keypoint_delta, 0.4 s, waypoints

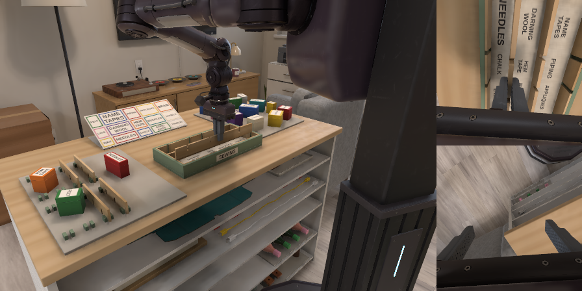R 553 299 1109, 0 100 0, -95 0 -31, 110. L 1 394 946, -1 100 0, -68 0 74, 5. Base. Camera 467, 0 41 91, 100 0 0

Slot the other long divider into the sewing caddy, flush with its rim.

R500500500 L500510500504500496497500503 B500500500
